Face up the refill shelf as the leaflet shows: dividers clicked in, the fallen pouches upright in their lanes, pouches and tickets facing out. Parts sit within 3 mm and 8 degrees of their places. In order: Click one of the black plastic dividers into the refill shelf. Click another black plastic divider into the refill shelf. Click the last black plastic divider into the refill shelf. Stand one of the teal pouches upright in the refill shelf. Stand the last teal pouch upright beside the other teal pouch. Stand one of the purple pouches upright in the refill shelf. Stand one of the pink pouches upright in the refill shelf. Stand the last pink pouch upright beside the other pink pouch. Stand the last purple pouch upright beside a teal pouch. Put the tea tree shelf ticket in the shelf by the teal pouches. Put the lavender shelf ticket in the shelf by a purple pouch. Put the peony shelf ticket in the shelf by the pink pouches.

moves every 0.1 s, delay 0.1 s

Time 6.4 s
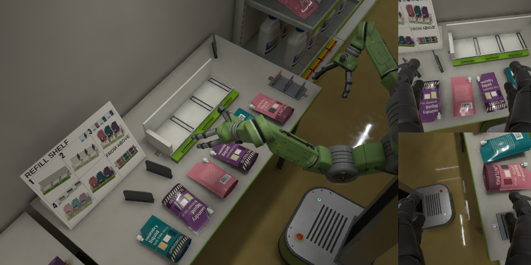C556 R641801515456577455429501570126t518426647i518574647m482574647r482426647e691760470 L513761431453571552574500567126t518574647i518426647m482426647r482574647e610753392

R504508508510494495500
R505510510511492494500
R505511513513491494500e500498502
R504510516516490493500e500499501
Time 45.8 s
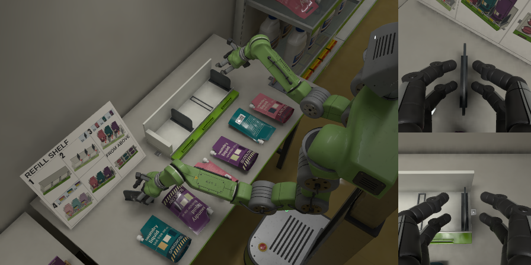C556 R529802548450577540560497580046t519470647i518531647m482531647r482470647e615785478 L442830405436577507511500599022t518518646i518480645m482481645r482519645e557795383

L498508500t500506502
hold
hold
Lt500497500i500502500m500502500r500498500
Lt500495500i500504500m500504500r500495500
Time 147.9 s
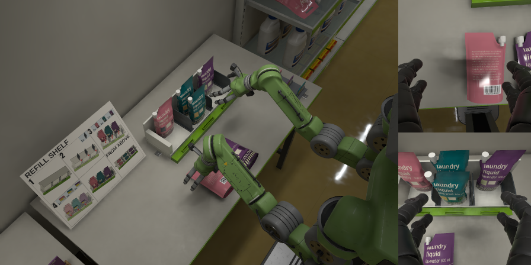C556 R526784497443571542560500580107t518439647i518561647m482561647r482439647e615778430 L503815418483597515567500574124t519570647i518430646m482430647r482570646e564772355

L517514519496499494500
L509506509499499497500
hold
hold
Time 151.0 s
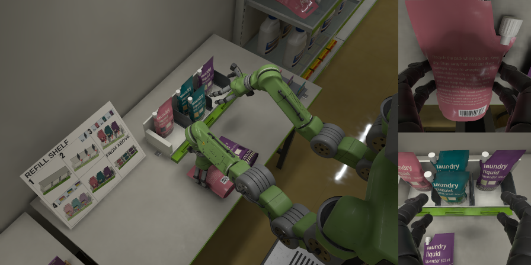C556 R526784497443571542560500580107t518439647i518561647m482561647r482439647e616778430 L514843429522596481565500576084t519551647i518450646m482450647r482550646e546764381

Lt500492500i500512500m500511500r500488500e500520499
Lt500492500i500511500m500510500r500489500e500520499
Li500511500e500520499
Li500509500r500492500e500520499
Lt500495500i500508500m500506500r500494500e500520499
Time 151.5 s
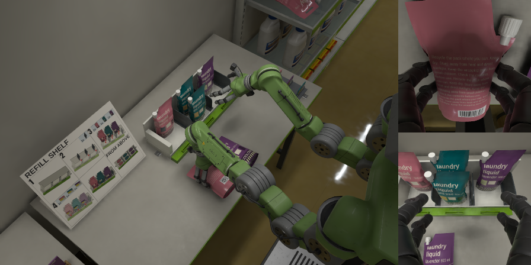C556 R526784497443571542560500580107t518439647i518561647m482561647r482439647e616778430 L514843429522596481565500576074t519546647i518456647m482456647r482543647e546764381

Li500507500
hold
Lt500496500i500507500m500505500r500495500
L502498499503501502500t500497500i500505500m500503500r500496500
L504492500507504507500i500504500r500497500
L507486501512507512500t500498500m500503500
L510482501516509515500m500503500r500497500
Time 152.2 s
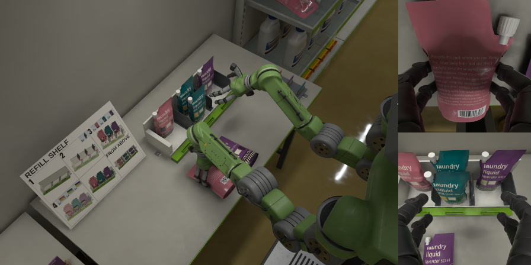C556 R526785497443571542559500580107t518439647i518561647m482561647r482439647e616778430 L514842430518597485567500575076t518546647i518454647m482454647r482544647e549766378

L511479500517511516500i500504500
L512479500518513515500
L511479500518514513500t500495499i500507499m500507499r500494499
L511481500517516511500t500493499i500510499m500509499r500491499
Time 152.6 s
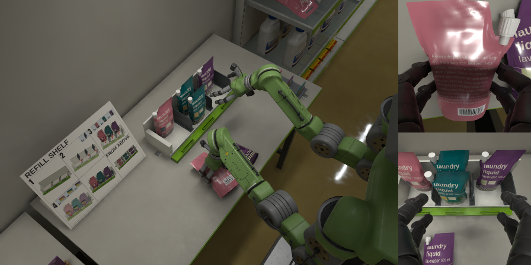C556 R526784497443571542559500580107t518439647i518561647m482561647r482439647e615778430 L518834431495600509578498563078t518547647i518454647m482453647r482545647e564776361

L512482500517517510500m500509499
L512484500517518509500t500495500i500507500m500506500r500493500
L511484499518519507500t500497500i500505500m500505500r500495500
L509486498518520506500m500504500r500496500
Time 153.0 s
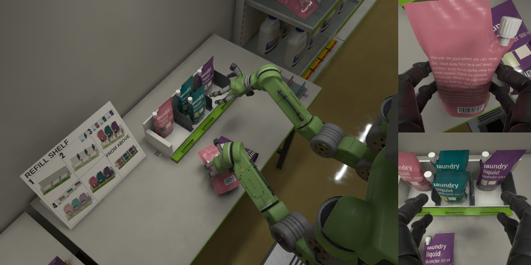C556 R526785497443571542559500580107t518439647i518561647m482561647r482439647e615778430 L522828432486594532589498545073t518545646i518456647m482455647r482543646e574782347

L507488497518520505500t500498500i500504500m500504500r500496500
L504491496517520503500m500504500r500497500
L502493495517520501500i500504500
L500494494517521500500i500504500m500503500
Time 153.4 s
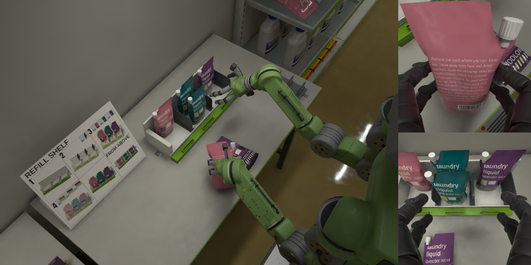C556 R526784497443571542559500580107t518439647i518561647m482561647r482439647e615778430 L525822432494579561599498513075t518547646i518455647m482454647r482545647e579787336

L499495493517521499500
L498496494517521499500i500504500
L496497494517521497500i500504500
L494498493517520496500r500496500
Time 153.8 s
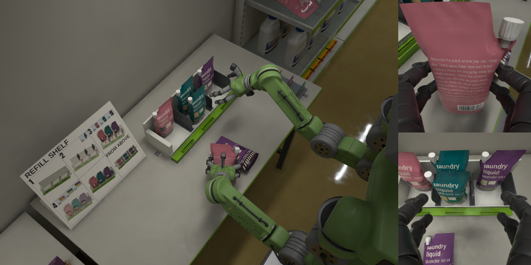C556 R526784497443571542559500580107t518439647i518561647m482561647r482439647e615778430 L525820430516562577598498482076t518547646i518454647m482453647r482545647e577790335

L490499492518520494500
L488501492518519492500
L487501493517518492500
L488502493515515493500
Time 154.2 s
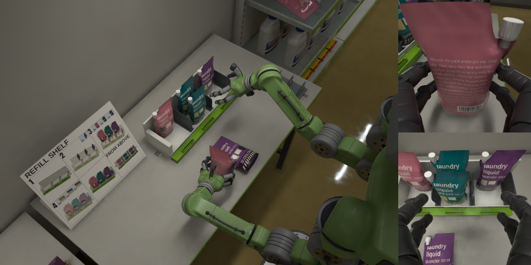C556 R526784497443571542560500580107t518439647i518561647m482561647r482439647e615778430 L522820427543538582589498454077t518547646i518454647m482453647r482545647e563791340

L490503494511511494500
L495507495506506497500
L499507497
L501504498
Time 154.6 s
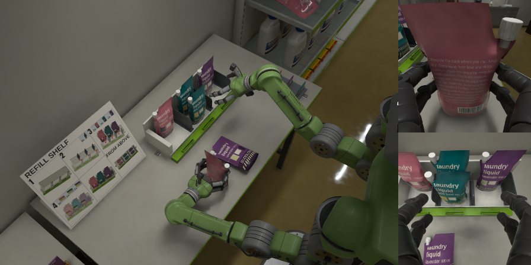C556 R526785497443571542560500580107t518439647i518561647m482561647r482439647e616778430 L518822425559521578580500439077t518547646i518454647m482453647r482545647e549790345

hold
hold
hold
L500500499t500499501i500502500m500502500r500498500
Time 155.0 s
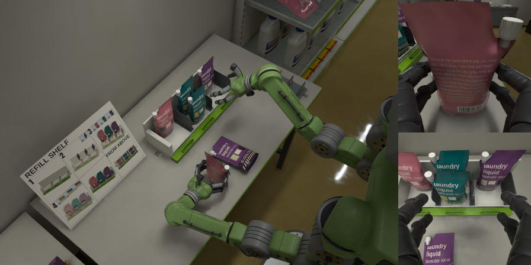C556 R526784497443571542560500580107t518439647i518561647m482561647r482439647e616778430 L518823425559521578580500439077t518547646i518454647m482453647r482545647e549790345

L500499498t500508502i500493501m500493501r500508501
Lt500518501i500481500m500482500r500520500
Lt500519499i500479499m500479499r500522499
Lt500515498i500482498r500517498
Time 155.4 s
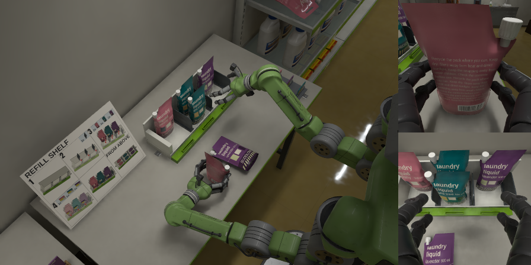C556 R526784497443571542560500580107t518439647i518561647m482561647r482439647e615778430 L517823424559521578580500439094t518556648i518446648m482445648r482554648e548790345

Li500492499r500508499
Lt500503500
hold
Lt500499500
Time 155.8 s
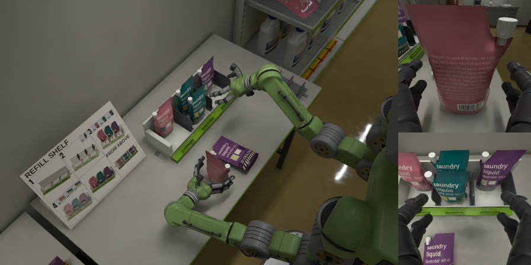C556 R526784497443571542560500580107t518439647i518561647m482561647r482439647e615778430 L517823424559521578580500439125t518571646i518430646m482430646r482570647e548790345

L500499498
L496498492
L490496485
L487494482
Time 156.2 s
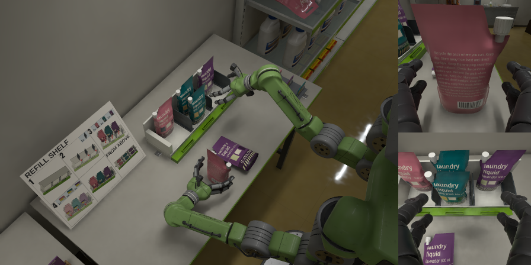C556 R526784497443571542560500580107t518439647i518561647m482561647r482439647e615778430 L517823423559521578580500439124t518570646i518430646m482430646r482570647e548790344

L486494480
L485493478
L484493477
L485494479
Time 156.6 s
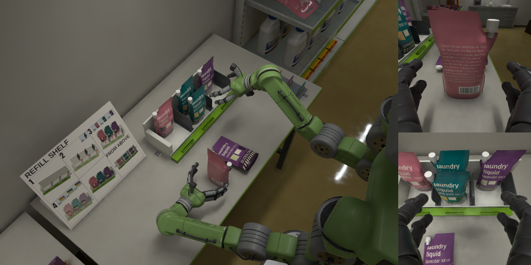C556 R526784497443571542559500580107t518439647i518561647m482561647r482439647e615778430 L510821415559521578580500440124t518570646i518430646m482430646r482570647e544787342

L489495484
L495497492
L499498497
hold
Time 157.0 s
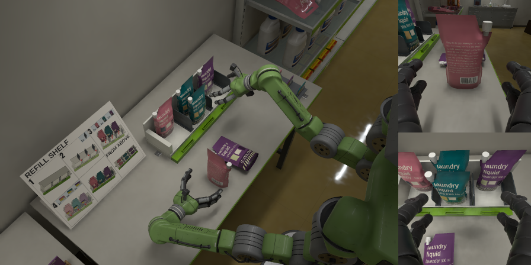C556 R526784496443571542560500580107t518439647i518561647m482561647r482439647e615778430 L505819408559521578580500440124t518570646i518430646m482430646r482570647e540784340

hold
hold
hold
L502499500
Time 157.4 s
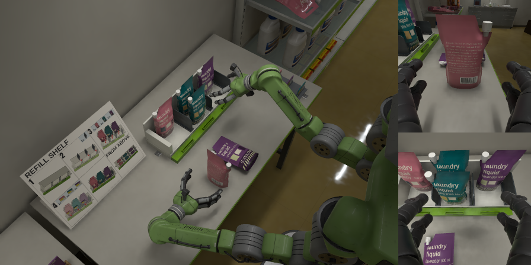C556 R526784497443571542560500580107t518439647i518561647m482561647r482439647e615778430 L505819408559521578580500439124t518570646i518430646m482430646r482570647e540784340

hold
hold
hold
R502500498500499501500m500501500
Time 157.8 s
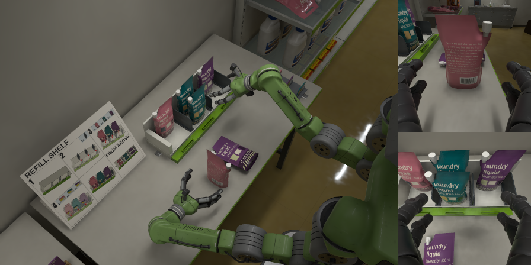C556 R526784497443571542560500580107t518439647i518561647m482561647r482439647e615778430 L505819408559521578580500439124t518570646i518430646m482430646r482570647e540784340

R504504492500493503500t500494500i500506500m500506500r500494500
R506510485499485505500t500491500i500509500m500509500r500491500
R509517477499476507500 L502499500
R510521471498470509500
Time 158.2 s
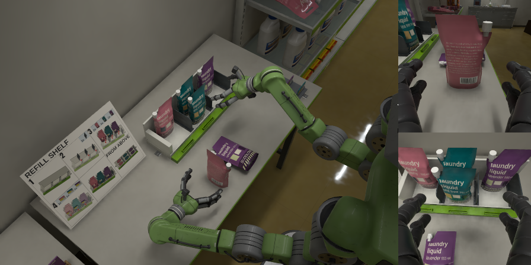C556 R527787493437569536551502586118t518433647i518567647m482566647r482434647e619781428 L505819408559521578580500439124t518570646i518430646m482430646r482570647e540784340

R511523468498467510500
R510523467498466511500
R509524467498466512500
R509524467497466512500
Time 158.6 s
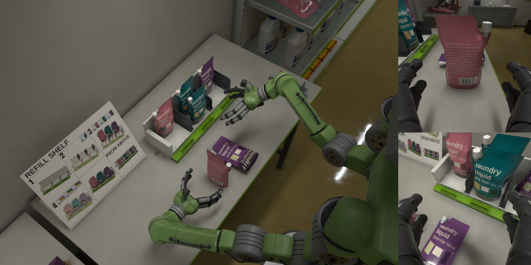C556 R530795479419559501507508599125t518430647i518570647m482570647r482430647e629788426 L505819408559521578580500439124t518570646i518430646m482430646r482570647e540784340

R509523467497465511500
R509524467498465511500
R508523467498465512500
R507523466498466511500
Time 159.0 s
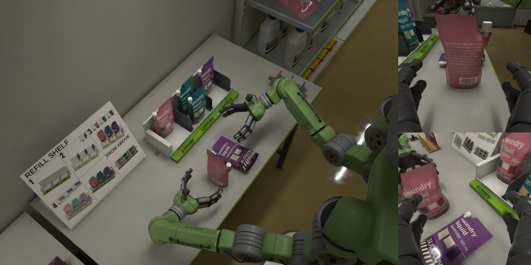C556 R533805464420545460458507591125t518430647i518570647m482570647r482430647e629791429 L505819408559521578580500439124t518570646i518430646m482430646r482570647e540784340

R504522467498470509500
R499520468498476507500
R494515472499485505500
R492509479500493502500
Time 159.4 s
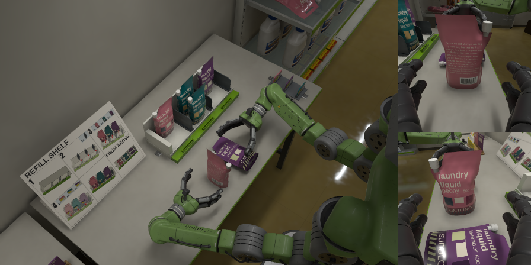C556 R535814450439534428424501565125t518430647i518570647m482570647r482430647e623791435 L505819408559521578580500439124t518570646i518430646m482430646r482570647e540784340

R495504488
hold
R501500499
hold
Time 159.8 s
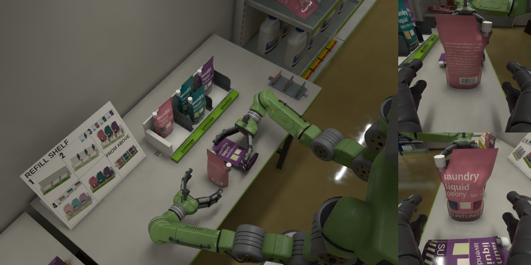C556 R532817444443533425420500561125t518430647i518570647m482570647r482430647e621792434 L505819408559521578580500439124t518570646i518430646m482430646r482570647e540784340

hold
hold
R501499500
R502498500
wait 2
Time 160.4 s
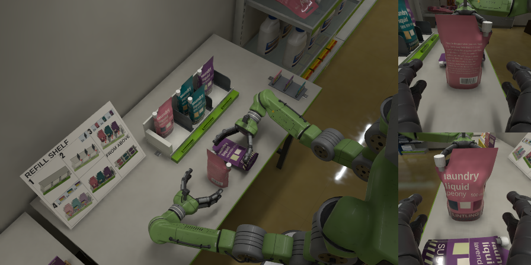C556 R532817444443533425420500561125t518430647i518570647m482570647r482430647e621792434 L505819408559521578580500439124t518570646i518430646m482430646r482570647e540784340

R501500500
hold
R497501495
R490504487500499500500
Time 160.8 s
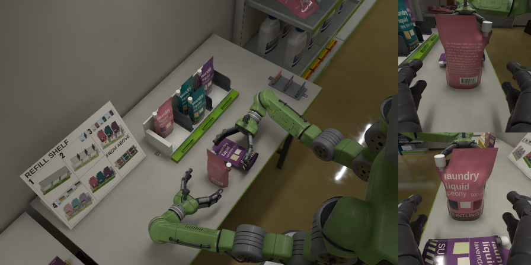C556 R532817444443533425420500561125t518430647i518570647m482570647r482430647e621792434 L505819408559521578580500439124t518570646i518430646m482430646r482570647e540784340

R485507481
R484508479
R485508479
R486508480
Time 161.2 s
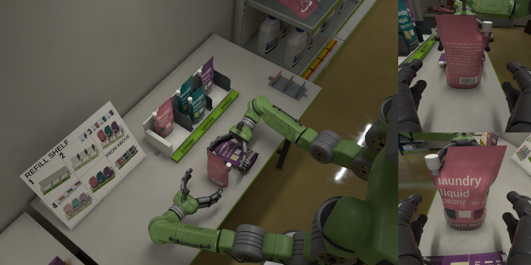C556 R526820436444533424420500560125t518430647i518570647m482570647r482430647e619793432 L505819408559521578580500439124t518570646i518430646m482430646r482570647e540784340

R488507482t500506500i500494500m500495500r500506500
R490505484t500512500i500489500m500489500r500511500
R493504489t500512500i500488500m500489500r500512500
R497502495t500508500i500489500m500490500r500511500
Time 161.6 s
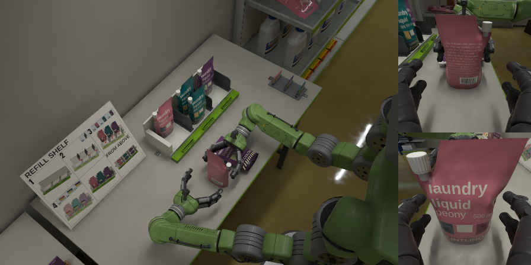C556 R520823429444533424420500560108t518438647i518562647m482562647r482438647e617794430 L505819408559521578580500439124t518570646i518430646m482430646r482570647e540784340

R500500499t500505500i500488500m500490500r500512500
Rt500504500i500489500m500489500r500511500
Rt500505500i500495500r500505500
Rt500507500i500496500m500496500r500505500
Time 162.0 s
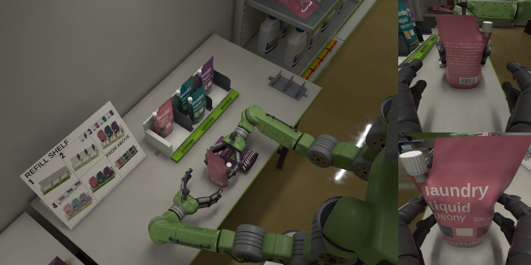C556 R520823428443533424420500560089t518446647i518550647m482551647r482450647e617795429 L505819408559521578580500439124t518570646i518430646m482430646r482570647e540784340

Rt500501500i500498500m500499500r500502500
Rt500501500i500491500m500492500r500509500
Rt500505500i500485499m500486499r500515499
Rt500507500
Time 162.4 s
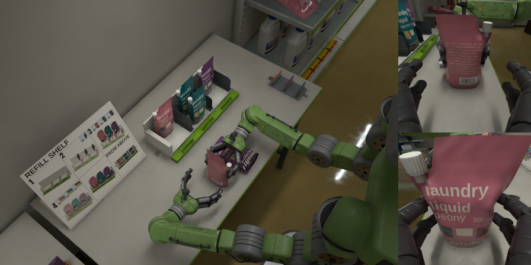C556 R520823428443533424420500560085t518447647i518548647m482548647r482452647e617795429 L505819408559521578580500439124t518570646i518430646m482430646r482570647e540784340

Rt500508500i500486499m500488499r500514499
Rt500508500i500487499m500489499r500513499
hold
Rt500505500i500491500m500492500r500509500
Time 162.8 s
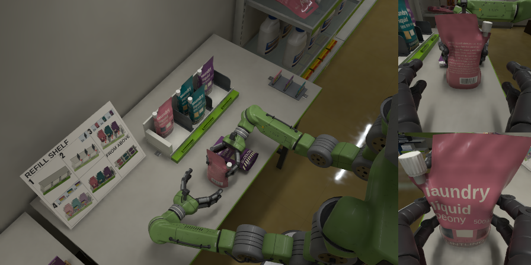C556 R520824428443533424420500560074t518452647i518541646m482542646r482458646e617795429 L505819408559521578580500439124t518570646i518430646m482430646r482570647e540784340

Ri500493500m500494500r500507500
Rt500503500i500495500m500495500r500506500
Ri500495500m500495500r500506500
Rt500502500i500496500m500496500r500505500
hold
R501498500t500502500i500496500m500496500r500505500
R501490499m500496500r500505500
R501481499t500502500
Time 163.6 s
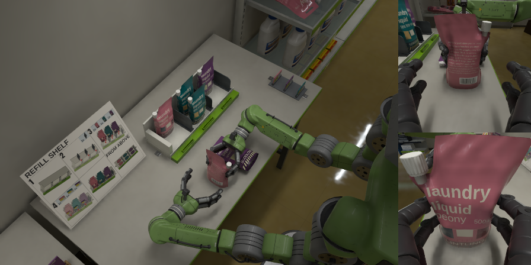C556 R520823428444533424420500560075t518451646i518543647m482544647r482457647e617795429 L505819408559521578580500439124t518570646i518430646m482430646r482570647e540784340

R501474500501499500500
R501473500
R502472500501500499500
R502473500
